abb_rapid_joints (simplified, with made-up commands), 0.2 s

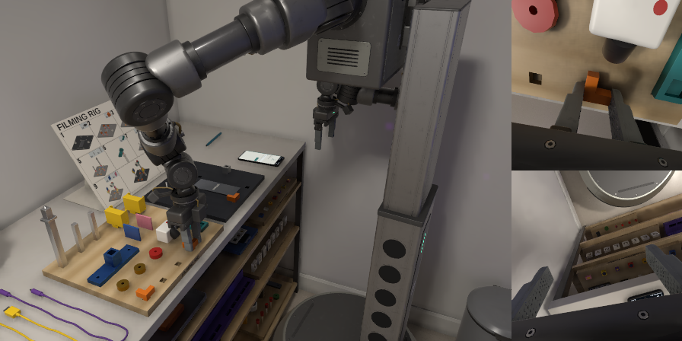R joints -27 6 -12 131 -1 -104 14, 226 -222 97, 0 0 -100, 0 100 0, 110. L joints 64 54 -121 101 -44 -21 -42, 328 405 33, -7 2 -100, 10 -99 -2, 29. Torso joints 945. Base. Camera -258 1043 703, 46 -75 -48, -86 -51 -2
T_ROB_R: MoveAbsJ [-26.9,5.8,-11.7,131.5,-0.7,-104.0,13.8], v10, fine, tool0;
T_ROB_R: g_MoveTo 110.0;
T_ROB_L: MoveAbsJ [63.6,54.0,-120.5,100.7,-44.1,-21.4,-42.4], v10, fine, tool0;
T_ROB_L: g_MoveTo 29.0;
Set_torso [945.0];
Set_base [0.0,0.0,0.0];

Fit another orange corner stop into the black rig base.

T_ROB_R: MoveAbsJ [-27.0,5.8,-11.7,131.5,-0.7,-104.0,13.8], v10, fine, tool0;
T_ROB_L: MoveAbsJ [64.8,54.9,-120.3,102.6,-45.6,-21.7,-41.6], v50, fine, tool0;
T_ROB_L: g_MoveTo 0.0;
Set_base [0.1,0.0,0.0];
